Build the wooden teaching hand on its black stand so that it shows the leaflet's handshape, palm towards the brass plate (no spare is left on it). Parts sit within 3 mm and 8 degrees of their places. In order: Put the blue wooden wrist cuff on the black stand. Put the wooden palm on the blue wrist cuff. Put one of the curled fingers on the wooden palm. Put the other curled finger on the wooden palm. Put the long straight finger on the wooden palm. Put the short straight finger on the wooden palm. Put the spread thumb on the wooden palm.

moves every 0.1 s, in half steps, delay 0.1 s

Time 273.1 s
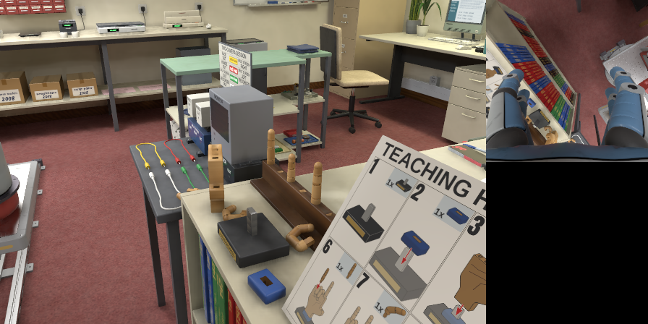C524 R421541332514597478404518520126t518426647i518574647m482574647r482426647e366443419

hold
R506502504500498496500t500504500i500496500m500496500r500504500
R514504509500496490500t500507500i500493500m500493500r500507500
R529510519499492484500t500510500i500490500m500490500r500510500
R545518526499486476500t500510500i500490500m500490500r500510500
R559530536499482472500t500509500i500489500m500489500r500511500
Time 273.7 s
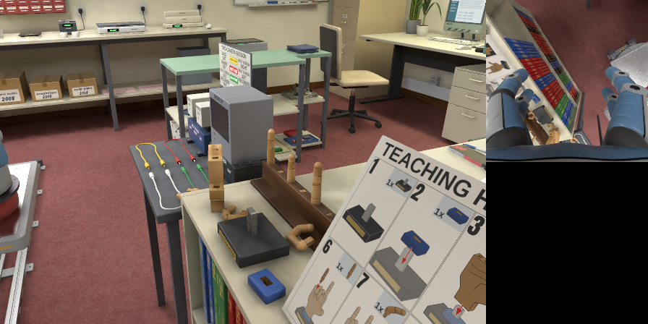C524 R426543335524595479405527515114t518435647i518565647m482565647r482435647e365443420

R572540543497480470500t500507500i500489500m500489500r500511500
R580550547495480472500t500505500i500489500m500489500r500511500
R582554549495480476500t500505500i500489500m500489500r500511500
R580554549491482486500t500506500i500489500m500489500r500511500
R580556549488482494500t500507500i500489500m500489500r500511500
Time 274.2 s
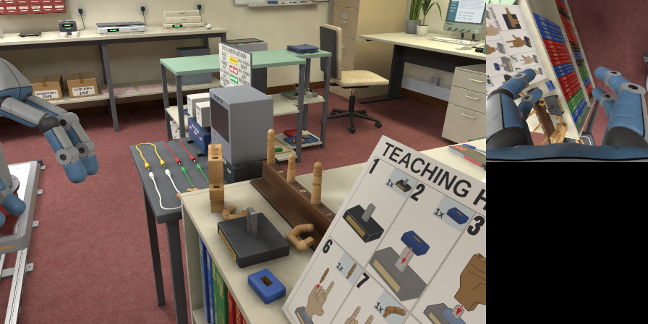C524 R447555347548586482412548497088t518445647i518549647m482549647r482451647e367443415

R582558549486480501500t500508500i500489500m500489500r500511500
R582558549484480507500t500509500i500496500m500496500r500504500
R582556549482480509500t500509500i500495500m500495500r500505500
R584556549480482509500t500509500
R584556549478482509500t500499499
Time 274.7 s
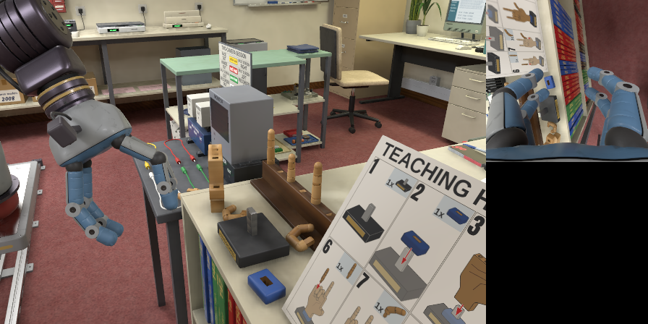C524 R468571359547585477413542475064t518458647i518538647m482538647r482462647e384443403

R582556549478484507500t500506499i500487498m500487498r500513498
R582556547476486507500t500502500i500499500m500499500r500501500
R582560547474486507500t500504500i500496499m500496499r500504499
R582562547472488509500t500502500i500506500m500506500r500494500
R580562543468490513500i500504500m500504500r500496500
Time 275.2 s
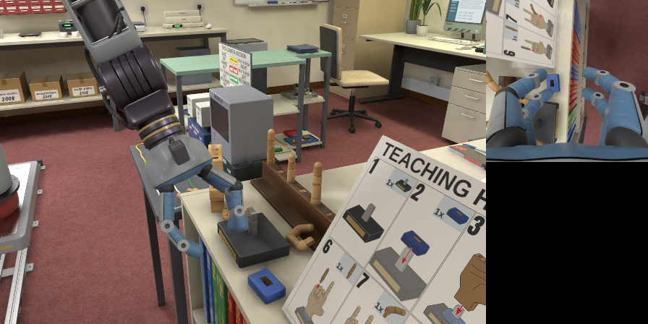C524 R490587372544582464415527455053t518463647i518532646m482532646r482468646e414452401

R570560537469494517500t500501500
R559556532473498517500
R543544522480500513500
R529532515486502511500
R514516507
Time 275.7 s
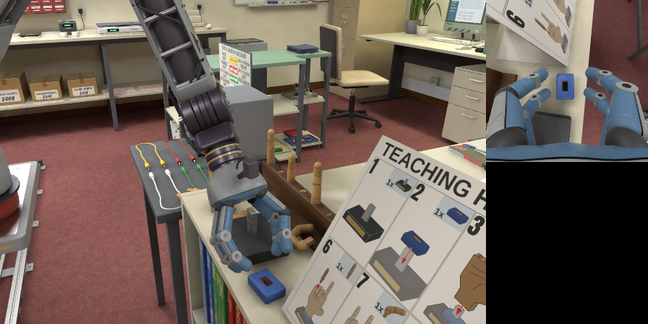C524 R506601379534577446414503449056t518464646i518536646m482536646r482464646e440468411

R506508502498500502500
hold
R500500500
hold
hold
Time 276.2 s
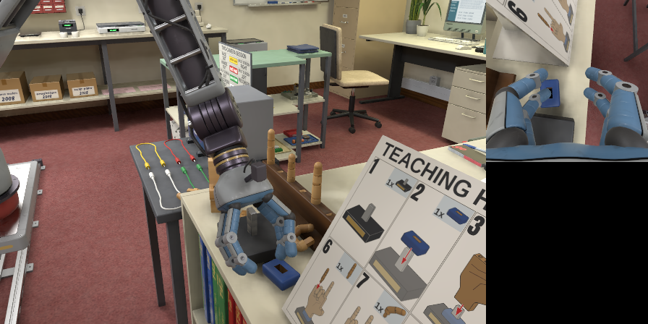C524 R507603380532577445414500449056t518464646i518536646m482536646r482464646e444471413

R504496504
R508494508502498502500
R514494511504496504500
R519496515506496504500
R521498517508496504500
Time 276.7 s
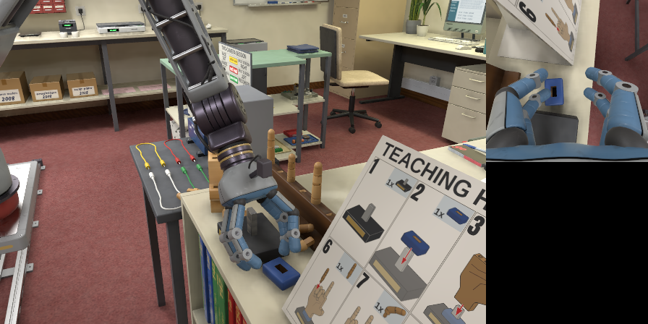C524 R509602382532578447415499448056t518464646i518536646m482536646r482464646e443470413

R519500517508496504500
R516500511
R512502510504498502500
hold
hold
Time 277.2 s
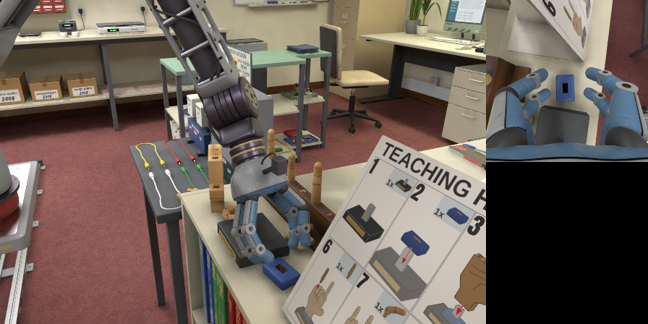C524 R513602386531582452416500446056t518464646i518536646m482536646r482464646e443471413

hold
R502508498
R504518498
R506528498
R506532496500498500500t500502500i500498500m500498500r500502500
R506534494t500501500
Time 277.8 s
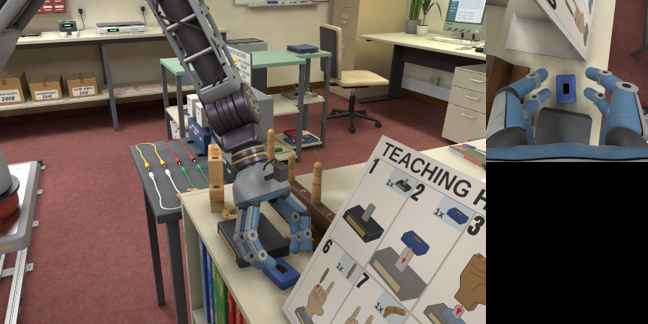C524 R514605385531582452416500446056t518464646i518536646m482536646r482464646e446473413

R506528494t500505499i500492499m500492499r500508499
R504520496t500502500i500498500m500498500r500502500
R502510498500500498500t500504500i500495500m500495500r500505500
Rt500500501i500501501m500501501r500499501
hold
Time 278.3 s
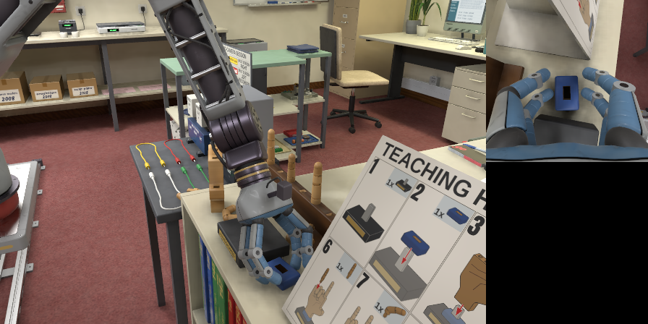C524 R515612384532582452416500445048t518468646i518531646m482531646r482469646e450478412

R500500500i500502500m500502500r500498500
Rt500504500i500496500m500496500r500504500
Rt500506500i500495500m500495500r500505500
hold
Rt500502499
Rt500506498i500492498m500492498r500508498
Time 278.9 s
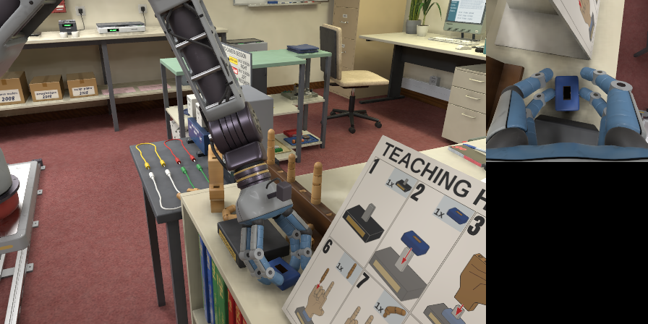C524 R515612384532582452416501445039t518473647i518528647m482528647r482472647e450478412

Rt500509497i500486496m500486496r500514496
R500496500t500511497i500484495m500483495r500517495
R500492500t500506499i500491497m500486496r500514496
R500486500t500494502i500509503m500499500r500501500
R500482500
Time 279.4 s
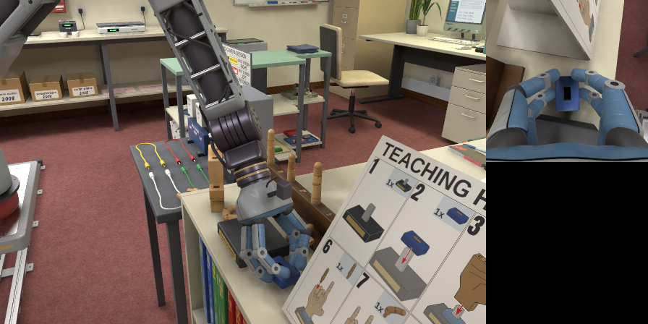C524 R515611384532582452417501445013t518483644i518513642m482525646r482474646e450477412

R500482500t500493502
R500484500t500497501m500498500r500502500
R500490500r500503500
R500496500m500497500
hold
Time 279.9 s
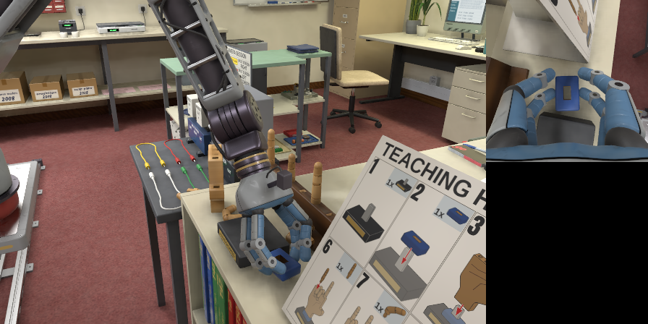C524 R515607384532582452417501445033t518475646i518524647m482527647r482473647e447475412

Rm500496500r500504500
hold
R500494500m500496499r500504499
R498482502500502500500m500495499
R496466508500506500500r500505498
R493452516500508500500
R487442527500510500500m500495498
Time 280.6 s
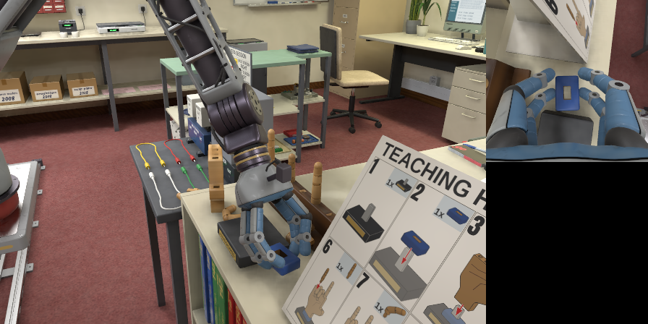C524 R515603385531582452415501447034t518475646i518525647m482526647r482474647e445472413

R480436541500512500500r500505499
R472442555498512500500m500494498
R467458567498514500500
R469480567500514502500r500506499
R472496559500512502500
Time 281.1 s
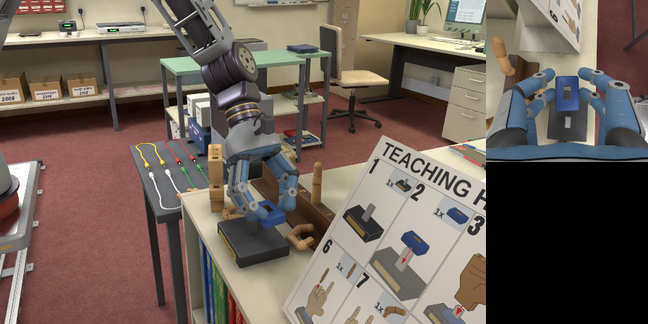C524 R509588397526581448410501456034t518475646i518525647m482526647r482474647e434464420

R478508545500508500500m500494498
R485512529500506500500m500493498
R493510514r500507498
R496506506m500493499
hold
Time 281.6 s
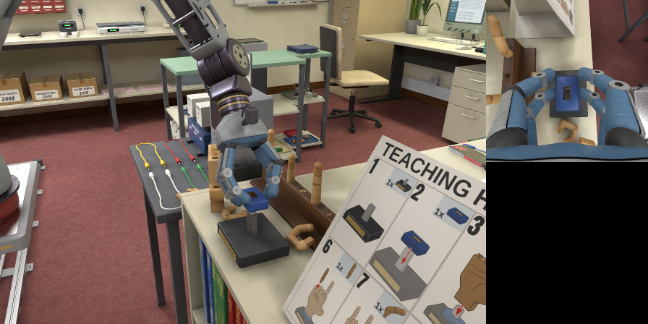C524 R503589408522581446407500463034t518475646i518525647m482526646r482474647e433464426

hold
Rr500507498
hold
R500504500m500492498r500508498
R500508500
R500512500500500498500
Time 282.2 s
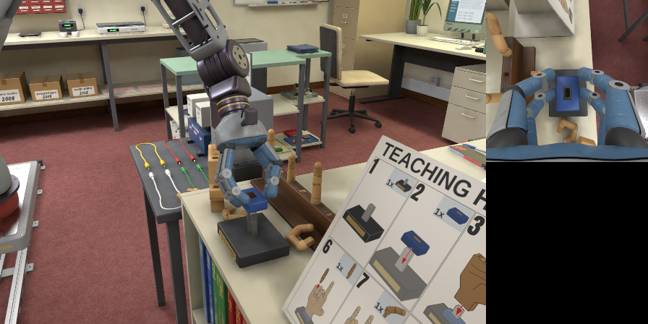C524 R503590408522581446407500463034t518475646i518525647m482526647r482474647e434464427

R500514500m500491498
R500514500
R500518500
R500524500
R500530500
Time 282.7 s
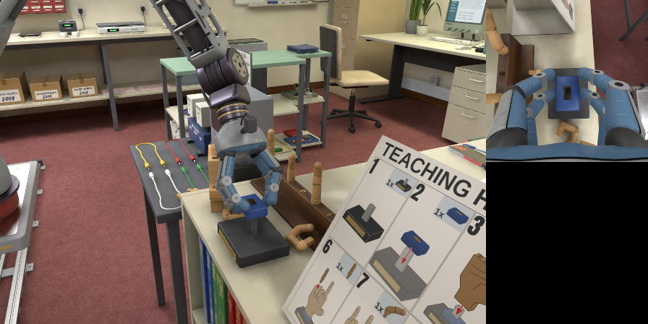C524 R503594408523581446407501463034t518475646i518525647m482526647r482474647e436466427

R500532500m500490498
R500534500r500509498
R500534500
R500528500
R500518500
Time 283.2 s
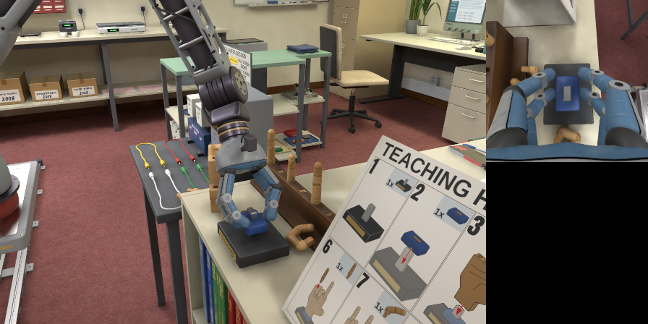C524 R503603408523581446407501463034t518475646i518525647m482526647r482474647e442471429

R500508500
Rm500490497
Rm500489497
Rr500510498
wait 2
Rt500496500i500504500m500493498r500506498
Rt500493500i500508500m500498498r500501499
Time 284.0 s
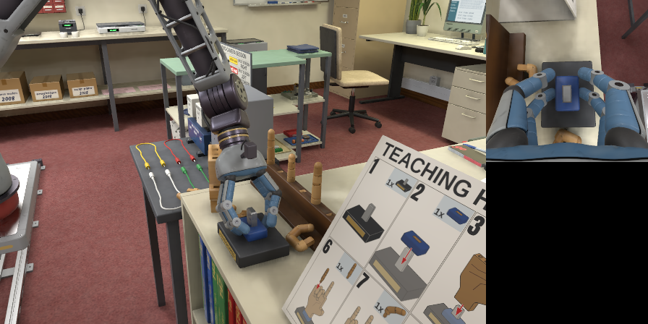C524 R503605408523581446407501463034t518475646i518525647m482526647r482474647e443473429

Rt500491500i500509500m500501498r500498499
Ri500507500m500503499r500496499
Rm500504499r500496499
Rm500504500r500495500
Rm500505501r500495501
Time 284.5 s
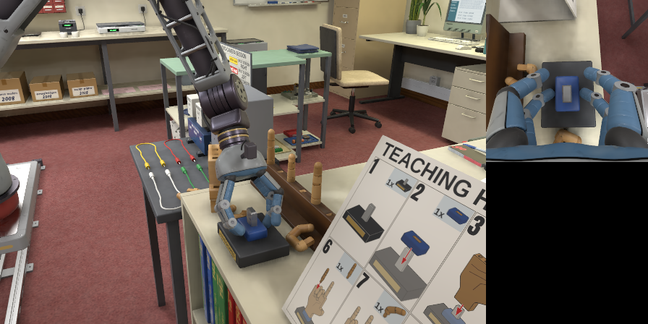C524 R503605408523581446407501463052t518466646i518534647m482529645r482470646e443473429

Rm500505501
hold
hold
R500492502r500499500
R498482504
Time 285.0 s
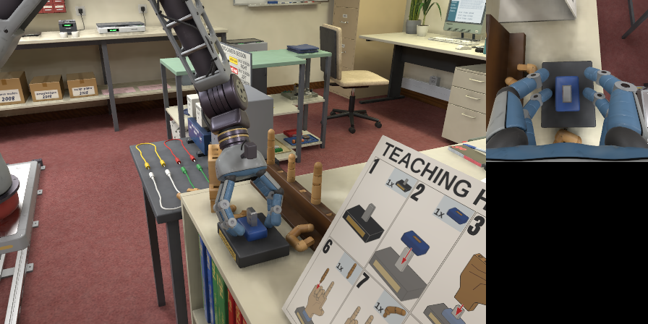C524 R503605408523581446407501463053t518466646i518534647m482534646r482466647e443473429

R496472508
R496466510500498500500t500498500i500502500m500502500r500498500
R496462510500494500500t500495500i500506500m500505500r500495500
R496462510500490500500t500491500i500509500m500509500r500491500
R494460510500482500500t500489500i500511500m500511500r500489500
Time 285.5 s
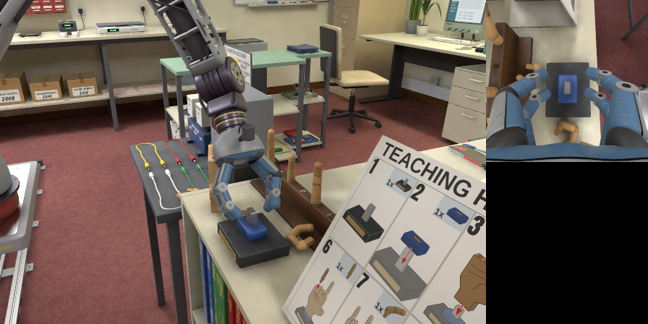C524 R502596410524581447408501460058t518463646i518537647m482537646r482463647e438468429

R492458510500474502500t500489500i500512500m500512500r500488500
R489452514500466502500t500489500i500512500m500512500r500488500
R485448523500460500500t500489500i500512500m500512500r500488500
R479448529500458500500t500488500i500512500m500512500r500488500
R477454535500458500500t500490500i500509500m500509500r500491500
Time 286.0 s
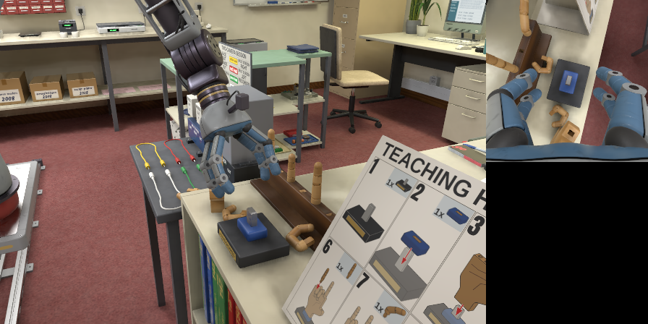C524 R499584415539581456424501435093t518445647i518554647m482554646r482446647e424458426

R476460539500458500500t500494500
R474466543500460502500t500498500
R472472545500460502500
R470478549500458500500
R468484549500458500500
